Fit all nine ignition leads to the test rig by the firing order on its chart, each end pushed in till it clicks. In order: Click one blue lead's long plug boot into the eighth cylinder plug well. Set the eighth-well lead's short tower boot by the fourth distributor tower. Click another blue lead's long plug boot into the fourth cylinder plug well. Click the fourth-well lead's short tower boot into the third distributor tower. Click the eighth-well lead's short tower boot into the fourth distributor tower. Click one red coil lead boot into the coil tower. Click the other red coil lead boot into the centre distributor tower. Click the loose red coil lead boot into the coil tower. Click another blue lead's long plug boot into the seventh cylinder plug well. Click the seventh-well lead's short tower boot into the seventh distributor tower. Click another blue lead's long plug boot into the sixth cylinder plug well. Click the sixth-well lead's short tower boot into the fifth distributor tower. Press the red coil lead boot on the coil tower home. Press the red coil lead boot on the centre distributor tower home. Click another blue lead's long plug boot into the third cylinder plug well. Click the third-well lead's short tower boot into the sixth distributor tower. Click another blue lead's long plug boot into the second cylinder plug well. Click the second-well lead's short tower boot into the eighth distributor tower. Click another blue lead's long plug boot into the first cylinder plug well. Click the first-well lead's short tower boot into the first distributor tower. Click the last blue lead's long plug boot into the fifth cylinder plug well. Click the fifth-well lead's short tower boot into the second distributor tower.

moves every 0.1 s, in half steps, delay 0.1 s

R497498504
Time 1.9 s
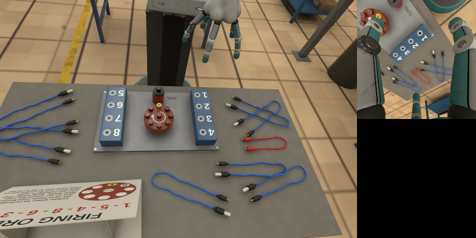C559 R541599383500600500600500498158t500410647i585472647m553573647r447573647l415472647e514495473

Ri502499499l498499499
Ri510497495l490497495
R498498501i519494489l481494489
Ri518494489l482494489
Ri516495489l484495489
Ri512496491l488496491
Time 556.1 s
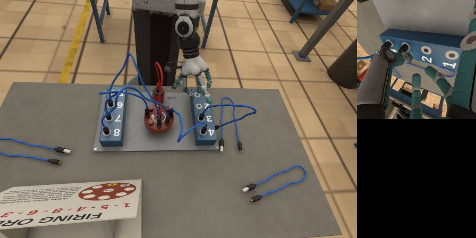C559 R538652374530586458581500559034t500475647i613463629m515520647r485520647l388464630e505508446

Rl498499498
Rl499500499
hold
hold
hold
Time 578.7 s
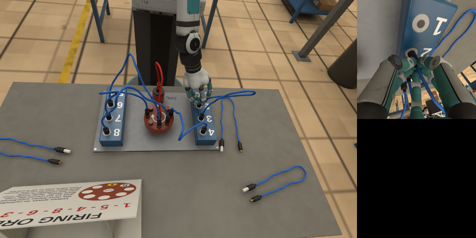C559 R543660372536591478573458446012t500487647i512496647m509511647r491511648l488496647e506516436

Rt500506499i495502500m495495499r504495498l506502500
Rt500508499i498501498m497498498r502498498l508502501
Rl509503500
Rt500509495i486505494m491489493r509489493l512504492
Rt500509494i485505496r510487493l513504492
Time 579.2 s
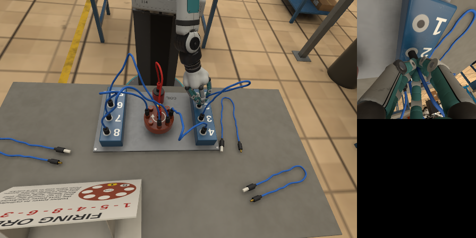C559 R543660372536591478573458446009t500491649i511497648m509512648r492512649l492498651e506516436

R501500502t500509494i484505495m490487492r510486492l514504491
R501490502t500510494i484505493m489487491r511486491l516504491
R502482499i483505491m489486490r512485489l517505490
R499476498t500506496i487503494m491489493r509488492l513504493
R498468496t500506497i487503494
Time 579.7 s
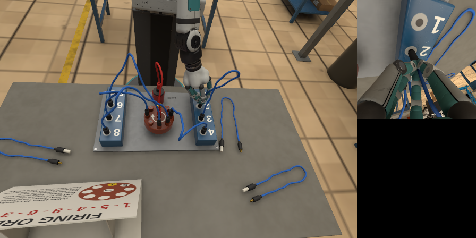C559 R544657372536591478573458446006t500493647i508499650m508510649r492510649l492499650e506514438

R499460489
R499456485
R498454483
R499462485
R499480494t500507496
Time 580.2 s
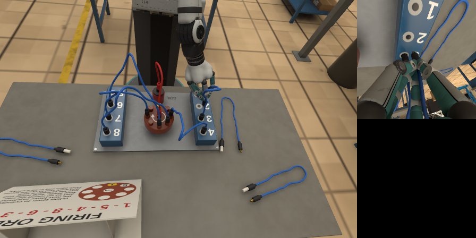C559 R544647368536591478573458446006t500493647i508499651m508510649r491510649l491499650e504510443

hold
hold
hold
R499470498501496502500
R500440496502492504500
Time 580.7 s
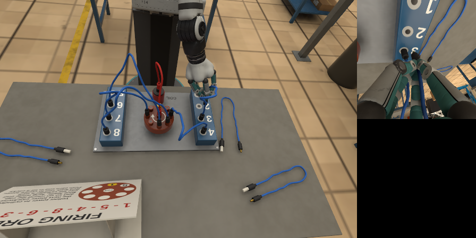C559 R544643367536591479574459447006t500493647i508499651m508510649r491510649l491499650e504509444

R499420494504490505500
R496414491505490506500
R482412482505490506500
R469418477504490505500
R454428474504490505500
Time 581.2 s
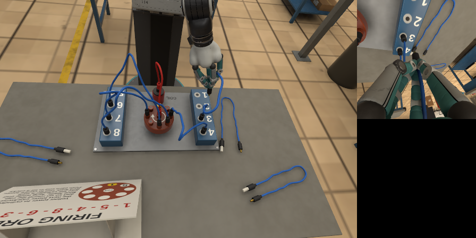C559 R541621363533593486581465453006t500493647i508499651m508510649r491510649l491499650e500503452

R440440469504492503500
R432450466504494503500
R428456466504496503500r510489492
R426462467502496504500
R424466468501496502500
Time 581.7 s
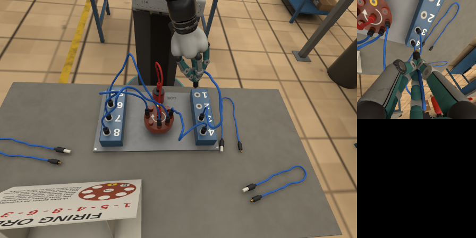C559 R522608354531595491584469456006t500493647i508499651m508510649r491510649l491499650e494504451

R425474474501496502500
R428484480
R430492485
R432498489500500500500
R432502493
